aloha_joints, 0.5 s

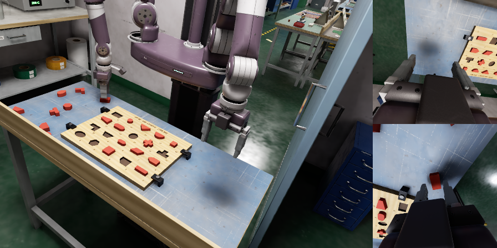R joints 45 7 88 95 1 -8 8, 175 -305 47, -1 1 -100, -81 -58 0, 41. L joints 32 26 14 110 0 30 -32, 371 381 235, 1 0 -100, 0 -100 0, 94. Torso joints 798. Base. Camera 953 564 682, -74 -39 -55, -54 83 15
[0.554, 0.449, 0.239, 1.924, 0.006, 0.522, -0.558, 1.00, 0.793, 0.114, 1.529, 1.654, 0.010, -0.144, 0.145, 0.44, 0.798, 0.000, 0.000, 0.000]

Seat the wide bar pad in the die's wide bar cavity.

[0.554, 0.448, 0.232, 1.927, 0.006, 0.526, -0.559, 1.00, 0.820, 0.313, 1.450, 1.624, -0.019, -0.241, 0.147, 0.35, 0.797, 0.000, 0.000, 0.000]
